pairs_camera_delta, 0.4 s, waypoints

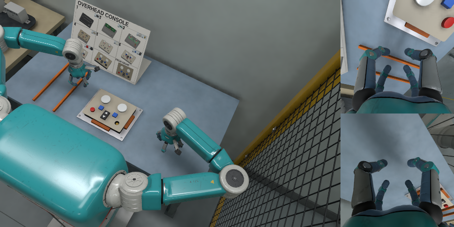R -7 127 1150, -11 49 87, -88 -45 14, 59, tips 0 -36 123, 37 0 123, 0 36 123, -36 0 123. L -426 -156 1269, -12 49 86, 66 69 -30, 46, tips 0 30 123, 29 0 123, 0 -30 123, -30 0 123. Base. Camera 1166, 12 -49 -86

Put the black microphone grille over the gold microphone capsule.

R: position x=+0 y=+0 z=+0 grip=+1 thumb thumb_x=+0 thumb_y=+0 thumb_z=+0 index index_x=+0 index_y=+0 index_z=+0 middle middle_x=+0 middle_y=+0 middle_z=+0 ring ring_x=+0 ring_y=+0 ring_z=+0 | L: position x=-52 y=-77 z=+58 rotation rx=-2.3 ry=+8.2 rz=+14.4 grip=+1 thumb thumb_x=+0 thumb_y=+0 thumb_z=+0 index index_x=+0 index_y=+0 index_z=+0 middle middle_x=+0 middle_y=+0 middle_z=+0 ring ring_x=+1 ring_y=+0 ring_z=+0 | base forward=+0 left=+0 turn_left=+0.0
